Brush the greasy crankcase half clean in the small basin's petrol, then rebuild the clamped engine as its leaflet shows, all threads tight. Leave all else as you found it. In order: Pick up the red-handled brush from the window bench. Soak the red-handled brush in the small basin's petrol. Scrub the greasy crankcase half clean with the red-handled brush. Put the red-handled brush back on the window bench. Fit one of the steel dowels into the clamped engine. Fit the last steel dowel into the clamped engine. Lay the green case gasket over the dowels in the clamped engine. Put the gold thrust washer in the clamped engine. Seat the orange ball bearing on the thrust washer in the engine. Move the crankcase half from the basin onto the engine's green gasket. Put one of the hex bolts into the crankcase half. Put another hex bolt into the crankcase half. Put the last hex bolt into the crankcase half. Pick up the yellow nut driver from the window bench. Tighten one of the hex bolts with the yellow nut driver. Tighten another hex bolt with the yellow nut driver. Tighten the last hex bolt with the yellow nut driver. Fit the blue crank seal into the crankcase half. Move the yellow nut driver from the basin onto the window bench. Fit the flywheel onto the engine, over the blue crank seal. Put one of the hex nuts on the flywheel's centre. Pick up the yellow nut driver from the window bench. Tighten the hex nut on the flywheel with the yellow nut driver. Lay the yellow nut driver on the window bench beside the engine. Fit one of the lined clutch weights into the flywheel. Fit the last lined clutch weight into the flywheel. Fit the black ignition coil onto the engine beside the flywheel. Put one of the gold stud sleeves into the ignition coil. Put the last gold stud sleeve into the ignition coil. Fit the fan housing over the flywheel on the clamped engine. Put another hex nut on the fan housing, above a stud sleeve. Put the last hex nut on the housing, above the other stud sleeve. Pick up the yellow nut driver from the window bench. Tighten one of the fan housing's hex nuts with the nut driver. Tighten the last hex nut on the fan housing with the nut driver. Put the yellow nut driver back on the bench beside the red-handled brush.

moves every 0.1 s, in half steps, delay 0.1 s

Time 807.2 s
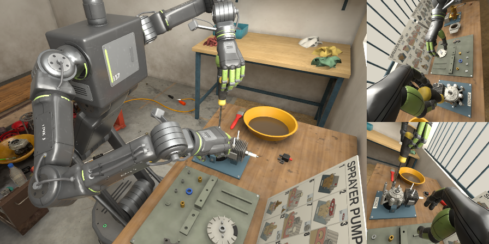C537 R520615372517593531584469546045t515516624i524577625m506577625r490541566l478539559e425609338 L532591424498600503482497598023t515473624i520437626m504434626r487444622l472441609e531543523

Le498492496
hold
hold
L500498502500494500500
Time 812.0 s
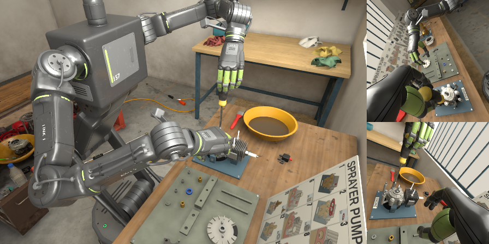C537 R520615372517593531584469546045t515516624i524577625m506577625r490541566l478539559e425609338 L533592424499600504526497596023t516474624i522438626m505435626r487444622l472441609e534550520

L498500502500504500500
hold
hold
hold
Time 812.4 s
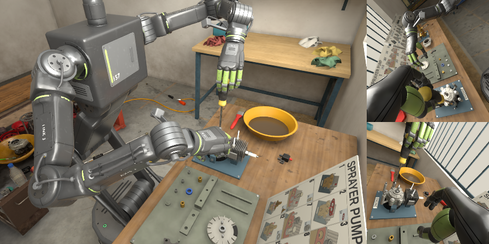C537 R520615372517593531584469546045t515516624i524577625m506577625r490541566l478539559e425609338 L533592424499600504530496595023t516474624i522438626m505435626r487444622l472441609e534550519

L500500502500510500500
L500500502500520500500
L498500502500522500500
L498500502500524500500
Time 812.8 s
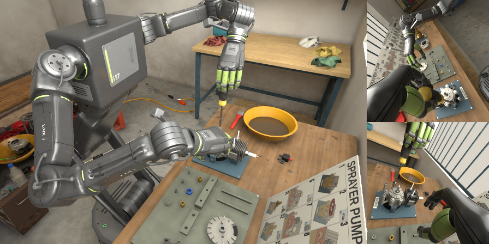C537 R520615372517593531584469546045t515516624i524577625m506577625r490541566l478539559e425609338 L533592425500600504537496593023t516474624i522438626m505435626r487444622l472441609e535551518

L498500502500524500500
L498500502498520500500e503502486
L498500502500512500500
hold
